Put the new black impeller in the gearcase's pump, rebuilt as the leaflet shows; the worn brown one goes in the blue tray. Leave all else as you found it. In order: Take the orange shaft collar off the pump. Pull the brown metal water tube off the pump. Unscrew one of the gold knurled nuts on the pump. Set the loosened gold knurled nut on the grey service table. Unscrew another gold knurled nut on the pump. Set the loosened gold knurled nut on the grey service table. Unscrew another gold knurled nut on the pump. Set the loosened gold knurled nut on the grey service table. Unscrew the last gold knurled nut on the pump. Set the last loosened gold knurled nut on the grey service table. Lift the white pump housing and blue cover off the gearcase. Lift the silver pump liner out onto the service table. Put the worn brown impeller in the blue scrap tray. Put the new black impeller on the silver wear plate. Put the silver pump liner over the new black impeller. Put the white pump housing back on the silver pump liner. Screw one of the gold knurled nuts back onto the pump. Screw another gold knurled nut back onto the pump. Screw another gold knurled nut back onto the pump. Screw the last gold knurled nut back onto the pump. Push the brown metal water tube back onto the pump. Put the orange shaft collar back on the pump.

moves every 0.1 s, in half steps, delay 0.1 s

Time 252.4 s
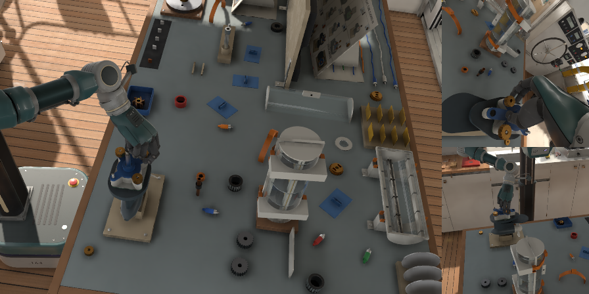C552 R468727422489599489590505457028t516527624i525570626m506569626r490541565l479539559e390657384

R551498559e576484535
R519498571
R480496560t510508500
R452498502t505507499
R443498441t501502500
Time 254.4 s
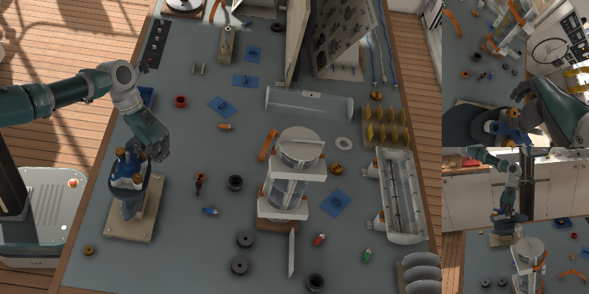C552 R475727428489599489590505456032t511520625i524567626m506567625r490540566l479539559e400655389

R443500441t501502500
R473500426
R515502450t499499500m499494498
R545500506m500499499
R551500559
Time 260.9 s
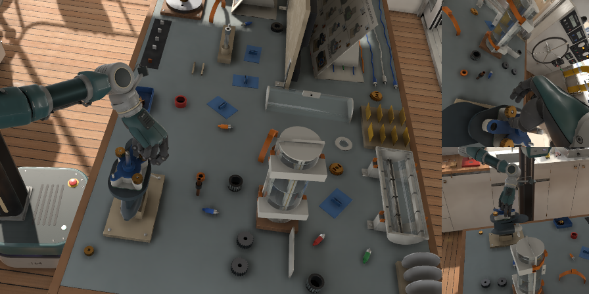C552 R475728427488599489590506456034t508518625i524567626m506567625r490540566l479539559e398656388

R447498485
R451500431t501501500
R487502430
R525502462m499496499
R549498523m500499500
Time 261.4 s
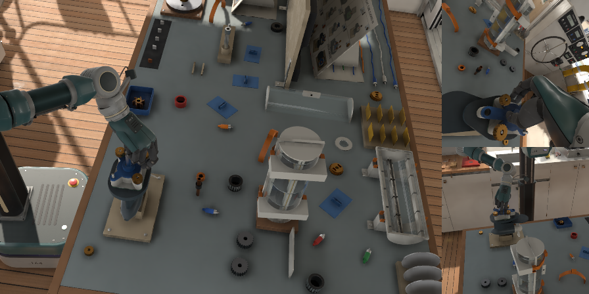C552 R469727420489599489590505456027t516526625i524568626m506568625r490540566l479539559e390657384

R545500567
R505498570
R470494550t514507500e501494502
R450498485t506506499e455500478
R449500435503500497500t501502500
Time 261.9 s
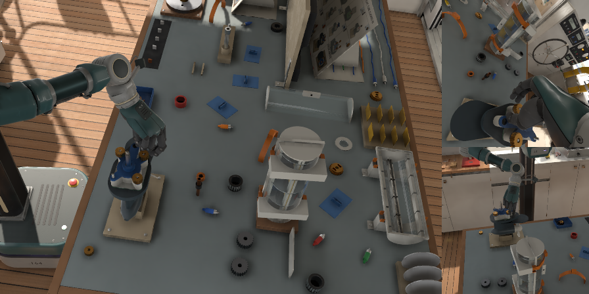C552 R471728431489599489590505457027t515526625i524567626m507568626r490540566l479539559e400655388

R477504449512502490500t499500500
R509504495520496483500m499495498
R519504518512462495500i499495499m500499500
R510502515499428508500i500496499
R502500506498416510500
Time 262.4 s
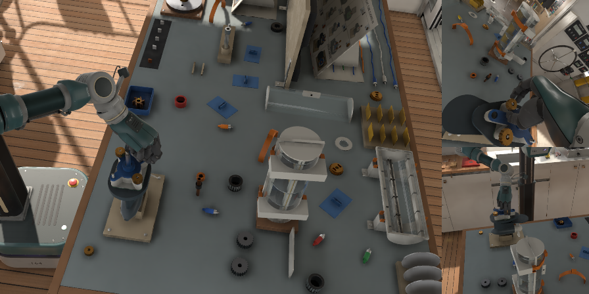C552 R471728425495600497597504475026t515527624i523568626m506567625r490540566l479539559e387657383

R498498501502420506500
R497498497503442500500i500501500
R499498498502474499500
R498498501
hold
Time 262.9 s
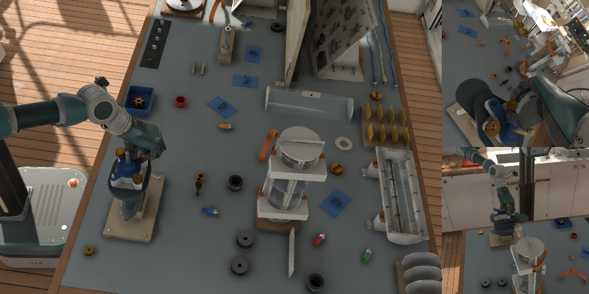C552 R471728425494600494597507524026t515527624i524567625m507567626r490540566l479539559e381658381

R497498503500500500500
hold
Rt500503500i500497500m500496500
Rt500505500i500496500m500494500
Ri500496500m500494500
Rt500502500i500501500m500500499
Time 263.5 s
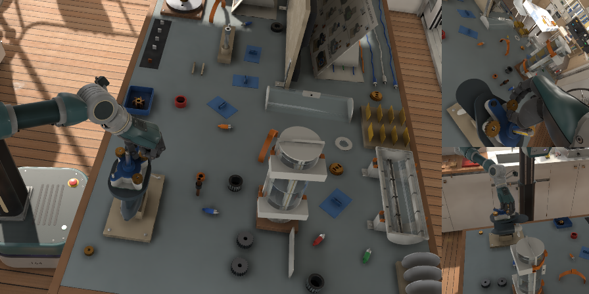C552 R471728425494600495597507524021t515529625i524565625m507564626r490540566l479539559e381658381

Rt501508498i499496499m499495498r500501499
Rt501517495i499492498m499491496r500500497l500501498
R497500503500506500500t501516495l501500497
R497500503499534498500i499491497m500490496r500500497l501501497
R497498503496564495500t502516495r500500497l501501498
R497498503495580494500t503517494r500500497l500500498
R498496504495586494500t505519494i498490497m500489496r500500497l500500498
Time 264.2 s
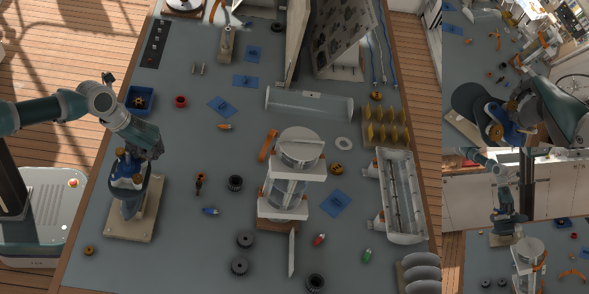C552 R471728425494600495600506500017t513531624i525564625m506563625r490540562l479540556e383658381

R500496503495566494500t507521493i497489497m499488495r500500497l500500498
Rt509521493l500501498
Rt510522492r500501498l500501498
R498496501498502501500
Rt511522492l500501499
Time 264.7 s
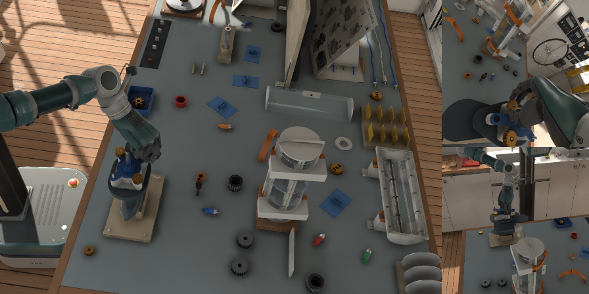C552 R471728425495600495590502457016t511531624i524563625m506563625r491540558l479540552e391658384

R500498503500500500500i498488496m500490496r499501499l500501499
Rm500493497
hold
Rt507520493i497489496m500495498r500501499
Rt503509498i499495499m500498499
Rt500499500i500501500m500501500r500499500
Rr500499501
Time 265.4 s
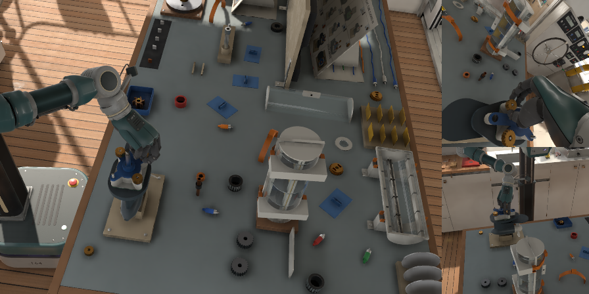C552 R471728425494600494590502456016t513531624i524564625m506559624r490542556l478542551e391658384

Rt501499500i500502500m500501500
Rt501499500i500502500m500502500
R497498505t501498500i500503500m500503500
Ri500501500m500503500
hold
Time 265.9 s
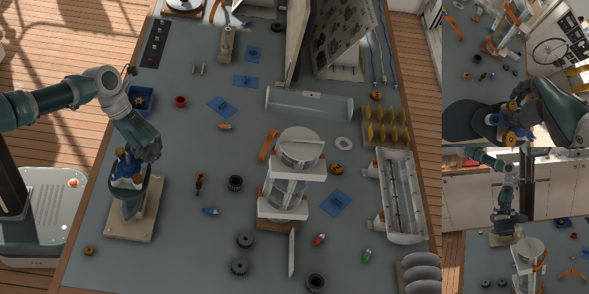C552 R471728425495600494590502457023t513527624i524567625m505563625r490541557l478542551e391658384

hold
hold
R495496494495500504500
R490494482491500511500m500499500
R497496476491500511500t501500500m500501500r500500502l500499501
R512498474m500502500r500498503l501497503
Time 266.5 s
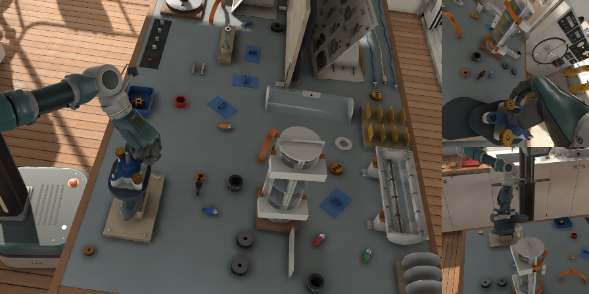C552 R470728423491599491590504457024t513527624i524567625m506564625r490541557l478542551e391658384

R528498508t501500500m501503500r500499505l500498505
R536498554t501500500i499500500l500499503
R514498570r500500503l500500502
R479496564t513503501r500500502l501500502
R453506510t515503501r500500502
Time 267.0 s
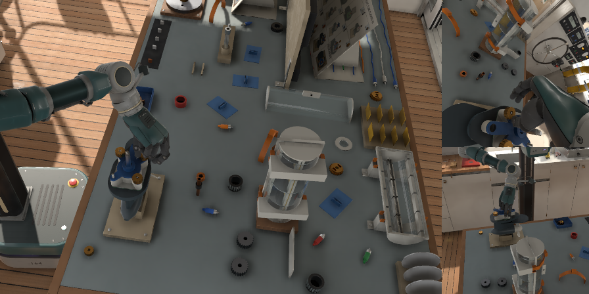C552 R475727427489599489590506456028t504524623i524567625m506567625r490540562l478539556e399657388

R446502444t504501500r500500502
R473500426t499500500m499498500r500500502l500500502
R514500449m499494499
R545498506
R551500559e571486533
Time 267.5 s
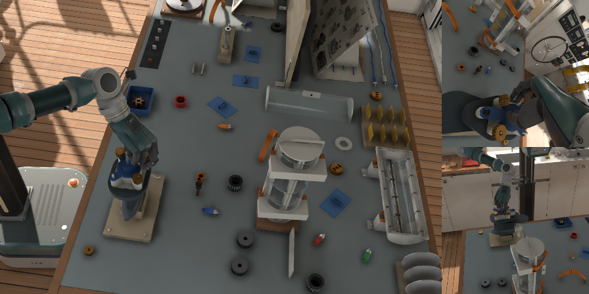C552 R469727419489599490590505457027t517526625i524568626m506567625r490540565l478539559e390658384

R519500571m500501500
R479494558t510507500m500501500
R452498502t506508499
R445498442t501502500
R469500442509502492500
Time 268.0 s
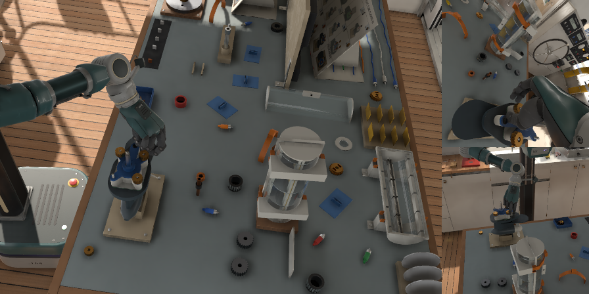C552 R471728430489599489590505457027t516526624i523567625m507570626r490540566l479539559e398657387

R502504487520500480500t499499500m499494499
R519502518516472488500i499494499m500498500
R514502517502436506500i500495499r500500501
R505500506496418511500
R498500501500418506500
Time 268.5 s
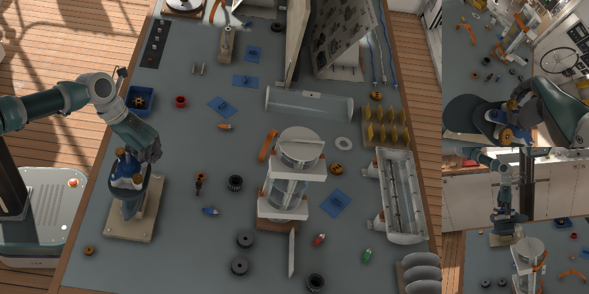C552 R471728425495600496597504478026t515526624i524567625m506567625r490540566l479539559e385659382

R497496500504432502500i500501500
R497496500503464500500m500501500
hold
R500498503
hold
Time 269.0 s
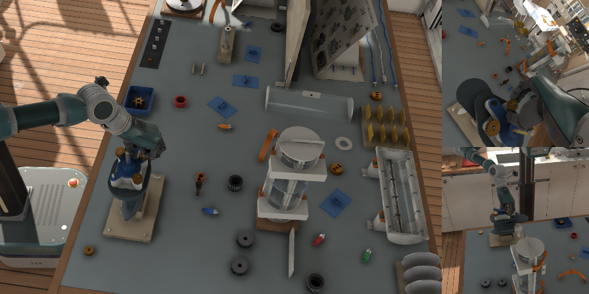C552 R471728425494600494597507524026t515526624i524567625m506567625r490540566l479539559e381659381

Rt500504500i500496500m500495500l500500501
Rt500505500
Ri500496500m500495500
Rt500501500i500499500m500499500
Rt501510498i499495499m500495498r500501498l501500498
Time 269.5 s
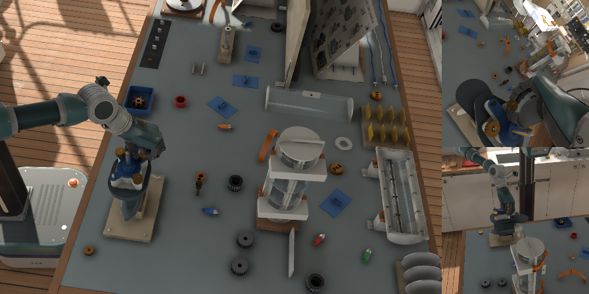C552 R471728425494600495597507524021t515529625i524565626m506564626r490540566l478539560e381659381

Rt502518494i498491497m499491496r500500497
R497500503499510498500t502522492i498489496m499489495r500500497l501500497
R497500503497540497500r500500497l501500497
R497498503496568495500t502522492i498488496m500489495r500500497
R498498501495582494500t504521493r500500497l500500498
R498496501495586494500t507521493r500500497l500500498
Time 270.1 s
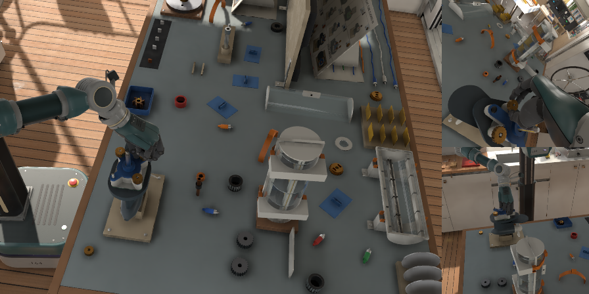C552 R471728425494600495599505489016t511532624i524564625m506562625r490540561l479539556e383659382

R498496504496558495500
R498496504t511521493m499490497r500501497l500501498
R498496504500504500500
R497496503500502500500
Rt513522493i498488497r499501499l500501498
